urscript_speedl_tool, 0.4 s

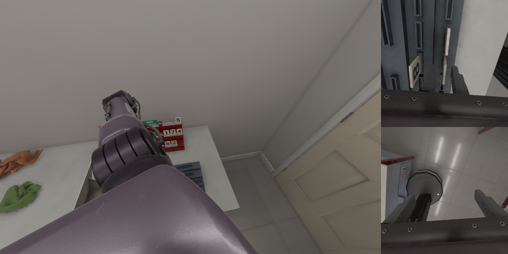R 464 395 -161, 0 100 0, 55 0 -84, 110. L -102 778 221, 0 100 0, 18 0 -98, 24. Base. Head 57 46. Camera 839, 0 73 69, 100 0 0

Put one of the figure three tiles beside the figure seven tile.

speedl(in_tool([0.000, 0.000, 0.000, 0.00, 0.00, 0.00]), a=5) # right
rq_move(0) # right
speedl(in_tool([-0.001, 0.000, -0.001, 0.02, 0.00, 0.00]), a=5) # left
rq_move(255) # left
set_base([0.000, 0.000, 0.000])
set_head([0.00, 0.00])
